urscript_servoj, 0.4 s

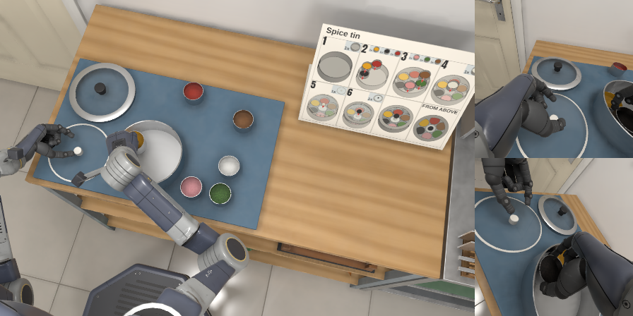R joints 14 41 -66 96 23 -77 28, 471 51 83, 0 0 -100, 84 54 0, 36, tips 15 11 124, 15 78 125, 6 45 63, -10 42 56, -22 41 51. L joints 65 0 -41 110 39 -70 11, 474 206 83, 23 -65 -72, -94 -34 0, 22, tips 15 -21 125, 15 -73 126, 6 -43 75, -9 -40 66, -22 -39 60. Torso joints 643. Base. Camera 164 -326 1212, 31 7 -95, 23 -97 0
servoj([0.2385, 0.7228, -1.1529, 1.6755, 0.3951, -1.3486, 0.4854]) # right
rq_move(160) # right
set_thumb([0.015, 0.011, 0.124]) # right
set_index([0.015, 0.078, 0.125]) # right
set_middle([0.006, 0.045, 0.063]) # right
set_ring([-0.010, 0.042, 0.056]) # right
set_little([-0.022, 0.041, 0.051]) # right
servoj([1.1325, -0.0073, -0.7130, 1.9163, 0.6833, -1.2296, 0.1935]) # left
rq_move(197) # left
set_thumb([0.015, -0.021, 0.125]) # left
set_index([0.015, -0.073, 0.126]) # left
set_middle([0.006, -0.043, 0.075]) # left
set_ring([-0.009, -0.040, 0.066]) # left
set_little([-0.022, -0.039, 0.060]) # left
set_torso([0.643])
set_base([0.000, 0.000, 0.0000])

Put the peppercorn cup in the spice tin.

servoj([0.2439, 0.6775, -1.1749, 1.6318, 0.3543, -1.2813, 0.4755]) # right
rq_move(198) # right
set_thumb([0.015, 0.014, 0.124]) # right
set_index([0.015, 0.075, 0.125]) # right
set_ring([-0.010, 0.043, 0.056]) # right
set_little([-0.021, 0.041, 0.051]) # right
rq_move(199) # left
set_index([0.015, -0.072, 0.125]) # left
set_middle([0.006, -0.043, 0.074]) # left
set_ring([-0.010, -0.041, 0.066]) # left
set_little([-0.021, -0.039, 0.060]) # left
set_base([0.000, 0.000, -0.0001])
